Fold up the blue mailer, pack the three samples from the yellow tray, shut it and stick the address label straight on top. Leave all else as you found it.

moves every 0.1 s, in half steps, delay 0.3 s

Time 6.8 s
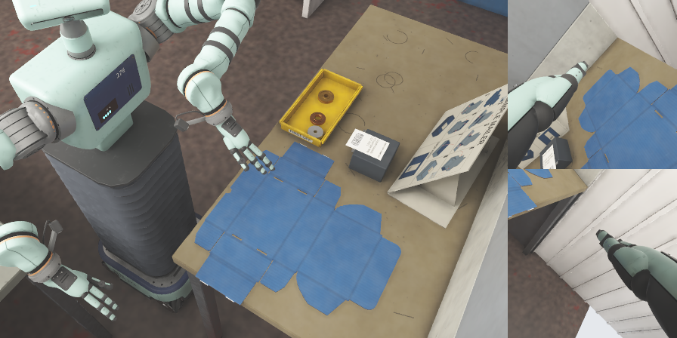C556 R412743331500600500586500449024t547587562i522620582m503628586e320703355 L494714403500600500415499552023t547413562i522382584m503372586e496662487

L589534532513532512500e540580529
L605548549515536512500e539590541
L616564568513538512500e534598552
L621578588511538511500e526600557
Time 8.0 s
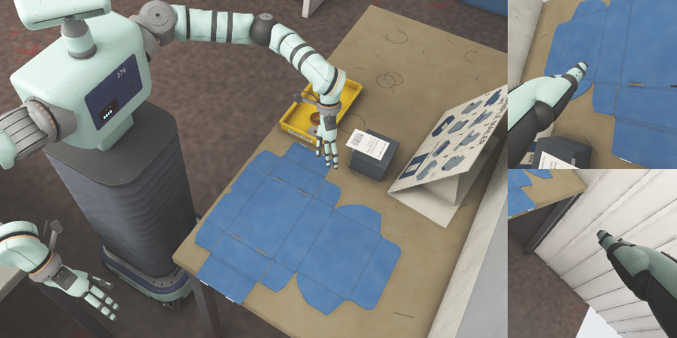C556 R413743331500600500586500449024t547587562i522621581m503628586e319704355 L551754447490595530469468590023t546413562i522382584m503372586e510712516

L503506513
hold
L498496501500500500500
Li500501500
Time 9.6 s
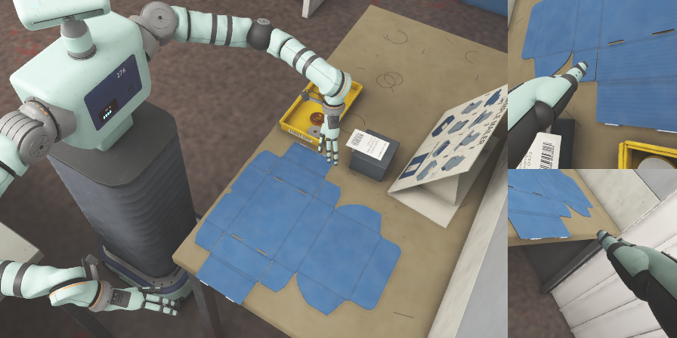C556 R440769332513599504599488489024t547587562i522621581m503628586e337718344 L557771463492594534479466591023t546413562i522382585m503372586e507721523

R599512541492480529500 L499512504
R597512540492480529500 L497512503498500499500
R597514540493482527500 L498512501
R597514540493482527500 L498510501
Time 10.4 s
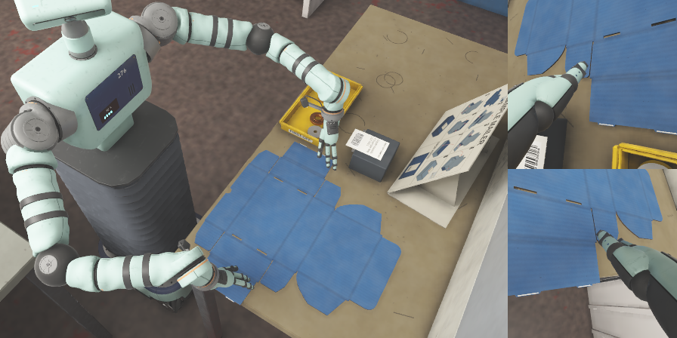C556 R483778348470595494593530519025t547587562i522621581m503628586e397730343 L557777464492594533479466592023t546413562i522382584m503372586e507724523

hold
R496498499
Li501500500
R498496501 L498496501
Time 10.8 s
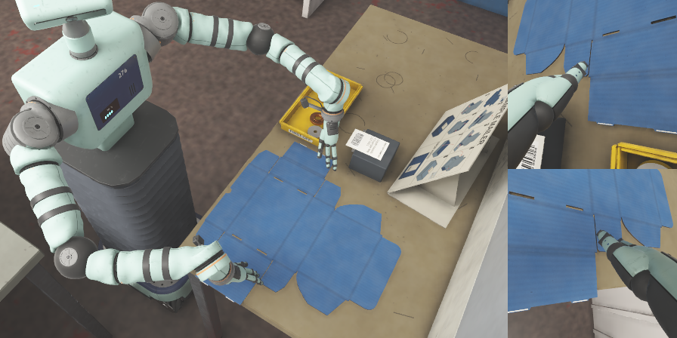C556 R486778350467594492592534521025t547587562i522621581m503628586e407729347 L557778464492594533479466592023t546413562i522382584m503372586e506724523

hold
Li500500499
hold
hold
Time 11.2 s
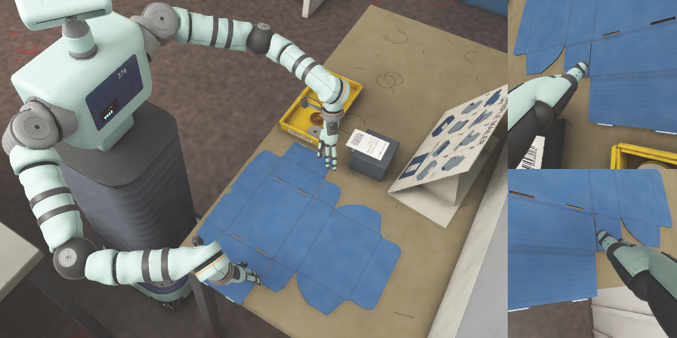C556 R486778350467594492592534521025t547587562i522621581m503628586e406729347 L557778464492594533479466592023t546413562i523382585m503372586e506724523

R494518498 L494518498i500496495
R492538498 L492538498
R490544499 L492544500
R487540501 L486540498
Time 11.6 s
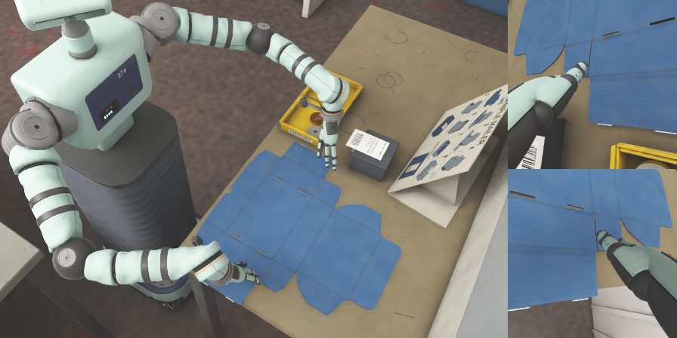C556 R486779350467594492592534521025t547587562i522621581m503628586e406729347 L557778464492594533479466592022t546413562i522384587m503372586e506724523

R468524502 L468522498
R448506503 L448504501
R435498503m501498502 L437500502500502500500m502501501
R433496503 L435498501i501497496
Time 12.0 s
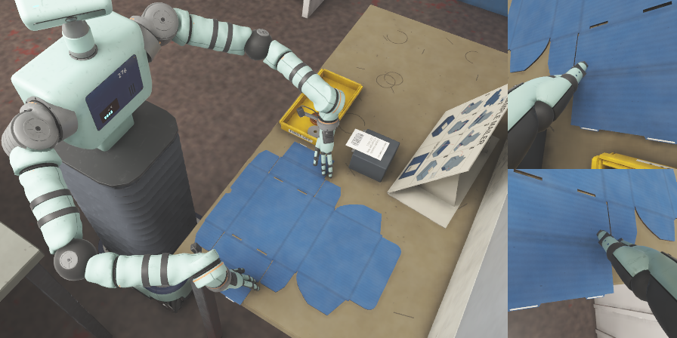C556 R484787349467594492592534521025t547587562i522621581m503628586e405733348 L556787463492594533479466592023t546413562i522382585m503372586e505729522

R435498501501502502500 L438498500m503501502
R439498502m501498503 L440500499i501497495
R439498502 L440500501i500500499m502502502
R437496502m501498503 L438498500501502502500i500499499
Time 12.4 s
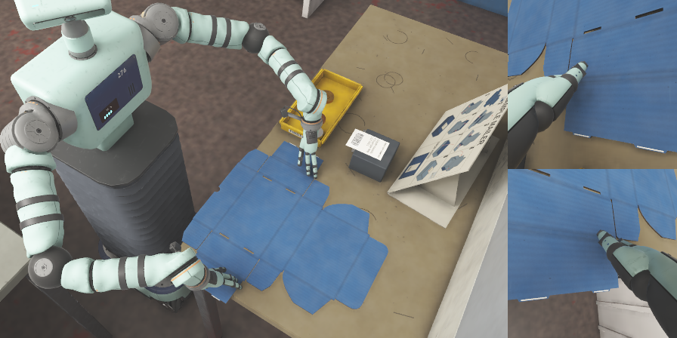C556 R470788350468594492592533521025t547587562i522621581m503630584e392734343 L542788463493594532479467592024t546413562i522382584m503371584e503730531

R437496502 L438498500i500497496m503503503
R439498502m501497503 L439498502i500498497m503502503
R439496504m500499500 L439500502i500499499m503502503
R443496504e451490499 L442500501m502502503
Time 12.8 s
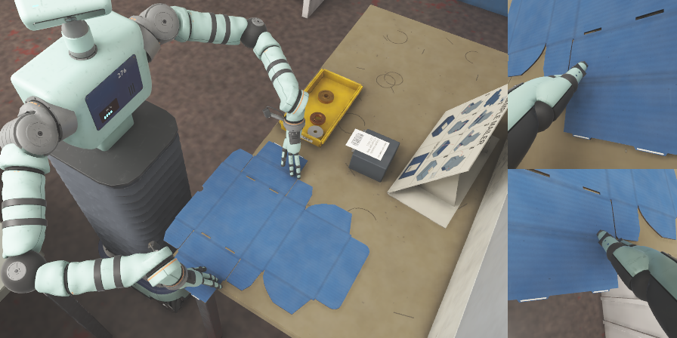C556 R457788350468594492592533520025t547587562i522621581m504629585e379732340 L529788463493594532479467592024t546413562i522381584m503371585e501730537

R464496503m500501499 L463498500i500499499m502502503
Rm500501499 Li500498497m502503503
R500498500 Li500498497m502504504
hold
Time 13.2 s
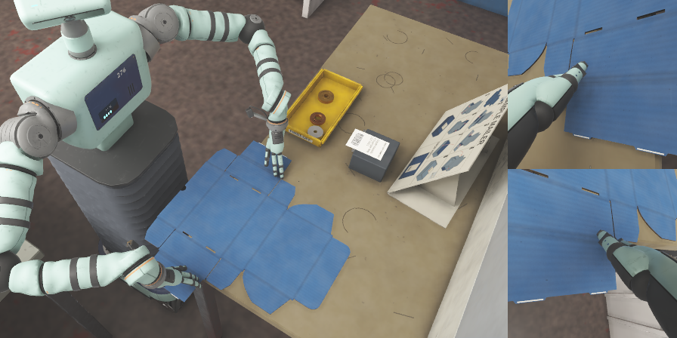C556 R445788351467594493592534520024t547587562i522621581m504628586e367729339 L517788463493594532479467592025t546413562i522380583m504370585e500730541

R499498502500502500500 Li500499498m502502502
hold
R503484495502498494500 L494484509498506499500i500498497m501502502
R514460485504496485500 L487454517492514500500
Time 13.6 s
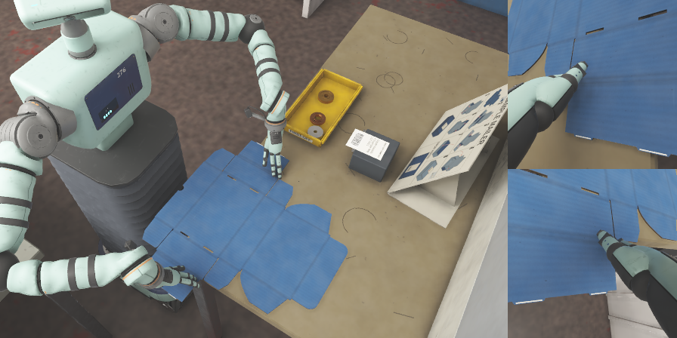C556 R445788351467594493592534520024t547587562i522621581m504628586e366729339 L517788462493594532480467592024t546413562i522381583m504371586e499730541

R525464476506494477500 L464448517485522502500m499500500
R533492468506492470500 L429472510481526503500m499498498
R539514463509492467500 L405494506480528505500m499498498
R543522462509492465500 L398502502480530505500m499499499
